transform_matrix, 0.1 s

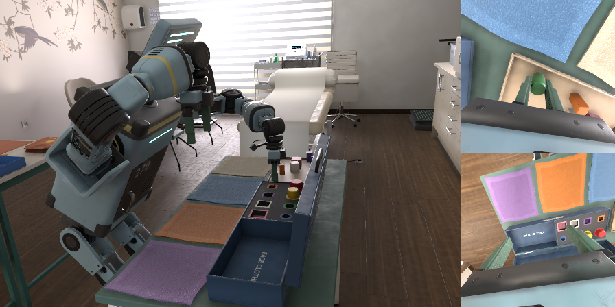R 390 -186 367, 0 0 -100, 0 100 0, 110. L 491 327 38, 0 0 -100, -18 98 0, 27. Base. Camera 796 -1159 654, -30 90 -32, 95 29 -7
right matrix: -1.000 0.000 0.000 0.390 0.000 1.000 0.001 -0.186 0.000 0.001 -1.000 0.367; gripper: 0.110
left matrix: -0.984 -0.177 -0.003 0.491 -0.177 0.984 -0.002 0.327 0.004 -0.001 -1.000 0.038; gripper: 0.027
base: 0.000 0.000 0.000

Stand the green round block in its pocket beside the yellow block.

left matrix: -0.984 -0.177 -0.003 0.491 -0.177 0.984 -0.002 0.327 0.003 -0.002 -1.000 0.046; gripper: 0.021
